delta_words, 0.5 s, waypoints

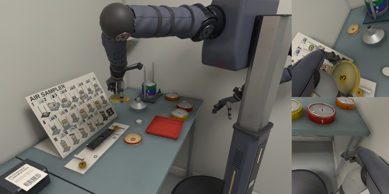R 477 585 1066, -25 93 -28, -59 8 80, 96, tips 15 -12 123, 21 106 124, 4 106 125, -13 107 122, -28 104 102. L -139 384 899, 1 100 -1, 37 -1 -93, 82, tips 15 0 124, 24 -97 125, 6 -97 125, -10 -43 56, -22 -42 51. Camera 572, 0 40 92, 100 1 0

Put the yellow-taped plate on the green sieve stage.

R right 0t500500500i500500500m500500500r500500500 L right 46 up 70 away 179 ccw 9 close 15t500484501i499508501m500506500r500500500l500500500
